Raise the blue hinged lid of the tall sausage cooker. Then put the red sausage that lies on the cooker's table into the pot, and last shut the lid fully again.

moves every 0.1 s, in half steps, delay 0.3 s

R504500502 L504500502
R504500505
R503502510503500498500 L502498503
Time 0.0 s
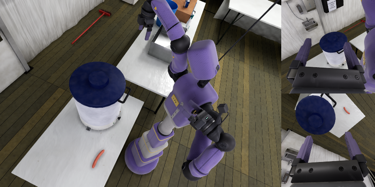C555 R526625423500600500537500407068e564606392 L566626329438507578575534557068e588676277

R504506519508500497500 L502498503
R507508530514498495500
R509510543520496490500e475512493
R513510552524496485500e466518490
R521508559529496479500e464518492
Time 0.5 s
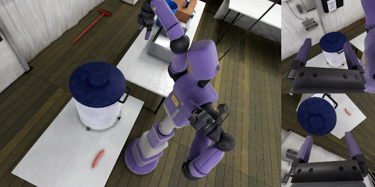C555 R526626425501600503538502407068e563606392 L566626329438507578575533557068e588676277

R530504568534494472500e463522490
R540494572538490465500e459528488
R553480570540490453500e455532486
R563462563540490443500e452538485
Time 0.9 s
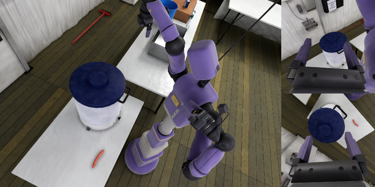C555 R529628435512597520541514410068e558609391 L566626329438507578575533557068e588676277

R572442551539490432500e449544485
R569434534535494422500e447554484
R552450517523498424500e443564487
R533476508513502429500e441574491
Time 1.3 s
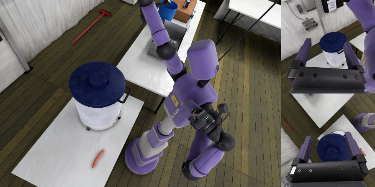C555 R539624450539579548554522419068e549615388 L566626329438507578575533557068e588676277

R522490503507506431500e444584494
R519492496505510432500e449592498
R519484486505514432500e455600503
R512476476507514431500e465604506
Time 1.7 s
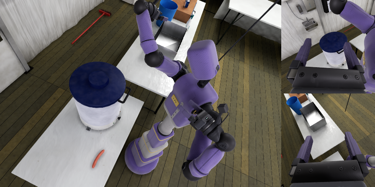C555 R550614454570538560564503423068e537628386 L566626329438507578575533557068e588676277

R494470468507510428500e474612509
R471466457509508424500e488616507
R455468449511508423500e500620510
R444474437513512419500e510620517
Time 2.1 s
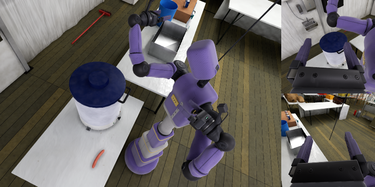C555 R553610451584494554551475418068e528649386 L566626329438507578575533557068e588676277

R435484428515518419500e523616521
R428498421518522420500e534614527
R424512412521524420500e546610533
R422530406527526421500e559602536
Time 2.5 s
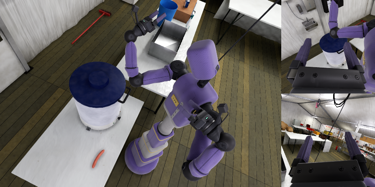C555 R543604440568443546524458412068e527674388 L566626329438507578575533557068e588676277

R421548402532528425500e568592539
R425566401537528428500e573580543
R433584401541526431500e580570545
R444598402543526434500e585558549
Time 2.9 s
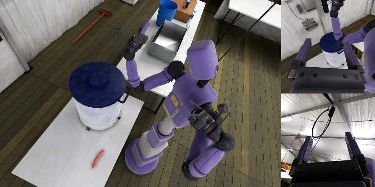C555 R526606420528407525484470406068e537698395 L566626329438507578575533557068e588675277

R454612407548524437500e588546550
R464626417550522439500e590534548
R459646441548520433500
R445676476541520421500
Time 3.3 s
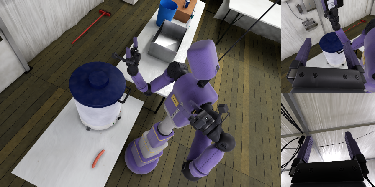C555 R510624398477403495460514410068e556715404 L566626329438507578575533557068e588676277

R448702506535524412500
R469710525534526414500
R497706540531524418500
R524692547531522423500
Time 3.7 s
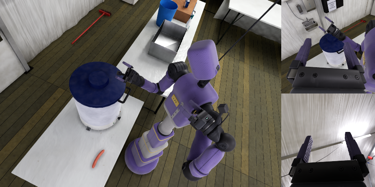C555 R500657385430434473468563429068e577721413 L566626329438507578575533557068e588676277

R546676553531520428500
R563658556529518434500e563478518
R571636557528518440500e555476514
R576614556524516445500
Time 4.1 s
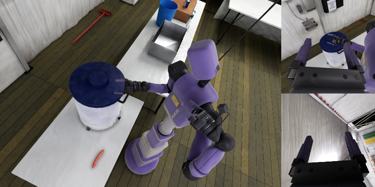C555 R498702392402495481505587451068e598719416 L566626329438507578575533557068e588676277

R578594552522514452500
R574576547519512459500
R565558542515510467500
R555544534513508473500
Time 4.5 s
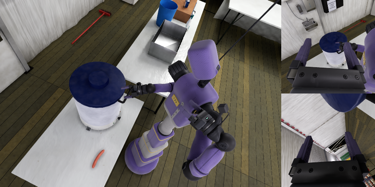C555 R514733404409542497540585466068e611713419 L566626329438507578575533557068e588676277

R542530527509508479500
R529518519507506485500
R515508511
R508504504500500497500
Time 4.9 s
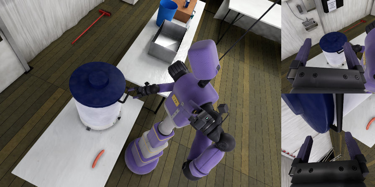C555 R529747413424564510560575473068e619708420 L566626329438507578575533557068e588676277

hold
hold
hold
hold
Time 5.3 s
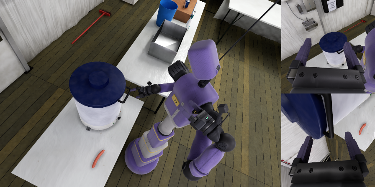C555 R533750415429569514564572473068e620707419 L566626329438507578575533557068e588676277

hold
R502498503
hold
hold
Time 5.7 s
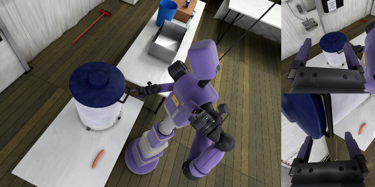C555 R533750415429569514564572473068e620707420 L566626329438507578575533557068e588676277

R491510504503504500464
R481522504506508498500
R475528503508510497500
R474530504508508497500
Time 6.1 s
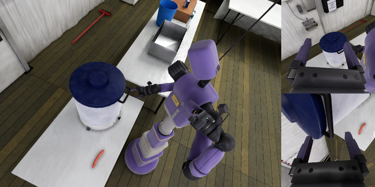C555 R533750415429569514564572473068e620707420 L566626329438507578575533557068e588676277

R473532507506508495500
R474532509505506496500
R475528510
R478524511
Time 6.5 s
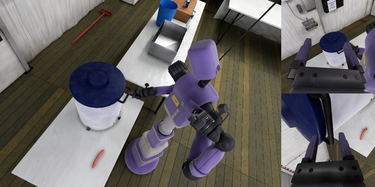C555 R527756416431569522564572473035e614712414 L566626329438507578575533557068e588676277

R483522510
R487516509
R494508505
R500500503
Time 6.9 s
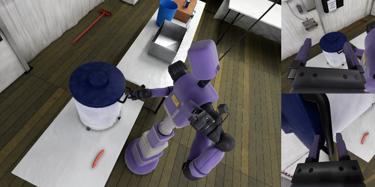C555 R521762417433570525565571473032e607716413 L566626329438507578575533557068e588676277

hold
R504500502500500500468
R501500502
hold
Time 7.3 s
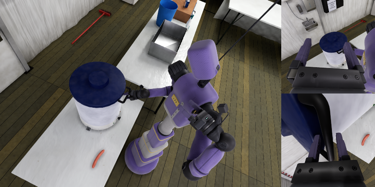C555 R519765418433570525565571473032e605717413 L566626329438507578575533557068e588676277

hold
R500494503
R500478503502502506500
R498454504507502512500
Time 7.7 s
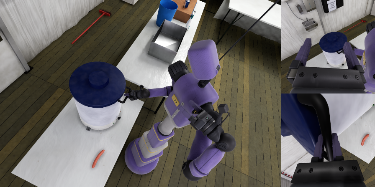C555 R519765418433570525565571473016e605717413 L566626329438507578575533557068e588676277

R492422506511504522500
R486396508515504531500
R480384510516504535500
R473382514517504537500
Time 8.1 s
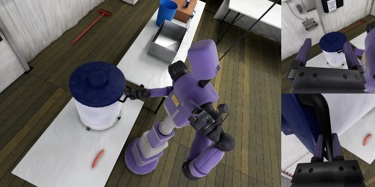C555 R519761418431567527562574474016e606717413 L566626329438507578575533557068e588676277

R466384518517504537500
R461386518516504535500
R455386520516502535500
R452388523516502535500
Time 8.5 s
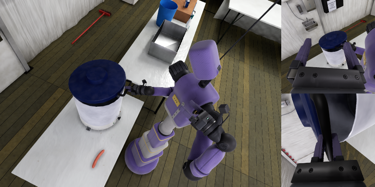C555 R516738420419547536543588482016e610715409 L567626329438507578575533557068e588676277

R448392523516502535500
R444394526515502534500
R442398525512500531500
R438402528513500528500
